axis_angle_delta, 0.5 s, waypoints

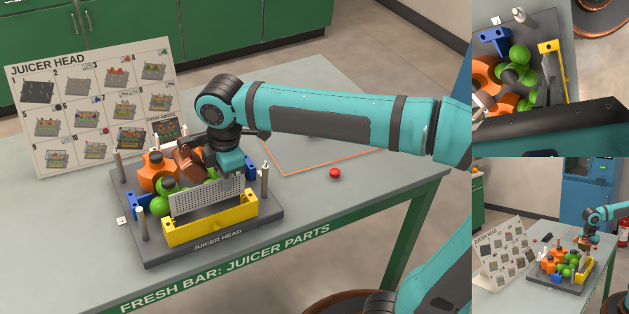R 397 266 140, 0 0 -100, -100 4 0, 3. Base. Camera -253 559 884, 66 -32 -68, -45 -89 -1

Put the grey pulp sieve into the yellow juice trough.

position: 0.0 0.0 -1.3; rotation: -0.10 -0.99 0.07 0.2; gripper: 0.0
base: 0.0 0.0 0.0
